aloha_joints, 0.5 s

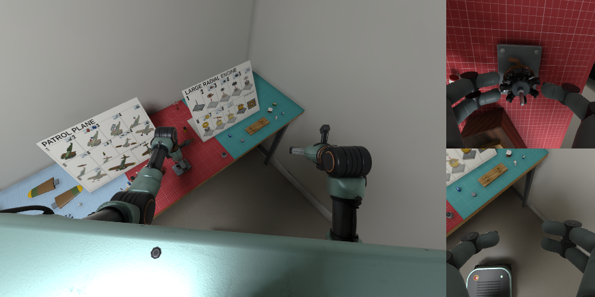R joints -11 7 136 2 -88 92, 459 -265 318, 60 -5 -80, 1 -100 8, 48, tips 0 -34 129, 12 32 130, -12 31 131. L joints 18 2 61 5 -82 41, 491 249 47, -5 -4 -100, -74 -67 7, 47, tips 0 33 129, 12 -31 131, -12 -31 131. Torso joints 937. Base. Camera 120 5 863, 50 4 -86, 8 -100 0
[0.314, 0.043, 1.065, 0.083, -1.432, 0.708, 0.37, 0.000, 0.033, 0.129, 0.012, -0.031, 0.131, -0.012, -0.031, 0.131, -0.185, 0.129, 2.371, 0.032, -1.536, 1.607, 0.38, 0.000, -0.034, 0.129, 0.012, 0.032, 0.130, -0.012, 0.031, 0.131, 0.937, 0.000, 0.000, 0.000]

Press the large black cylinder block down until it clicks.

[0.298, 0.046, 1.141, 0.085, -1.492, 0.713, 0.37, 0.000, 0.033, 0.129, 0.012, -0.031, 0.130, -0.012, -0.032, 0.131, -0.184, 0.128, 2.370, 0.032, -1.536, 1.606, 0.38, 0.000, -0.033, 0.129, 0.012, 0.032, 0.130, -0.012, 0.032, 0.130, 0.937, 0.000, 0.000, 0.000]
